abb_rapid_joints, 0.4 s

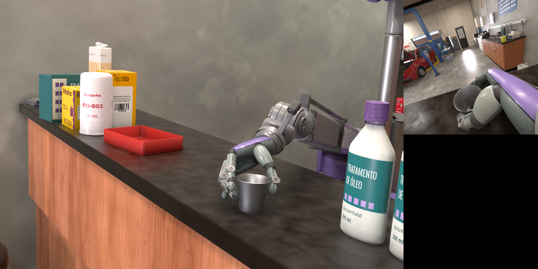R joints -76 103 305 -13 -41 81, 283 945 1256, -27 77 -58, 94 33 0, 57, tips 15 8 122, 21 85 123, 4 74 123, -12 72 120, -28 89 104. Torso joints 685. Camera 190 1822 1520, 21 -96 -19, -97 -22 5
MoveAbsJ [-76.0,102.9,305.3,-12.6,-41.2,80.8], vmax, fine, tool0;
g_MoveTo 56.5;
Set_thumb [15.4,8.0,122.3];
Set_index [21.1,85.1,123.2];
Set_middle [3.8,73.9,123.3];
Set_ring [-12.2,71.8,119.6];
Set_little [-28.0,88.6,104.4];
Set_torso [685.2];

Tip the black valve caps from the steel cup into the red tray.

g_MoveTo 36.4;
Set_thumb [15.7,22.0,121.1];
Set_index [21.1,78.8,123.2];
Set_middle [3.7,69.1,121.1];
Set_ring [-12.2,74.4,119.6];
Set_little [-28.0,76.4,107.2];
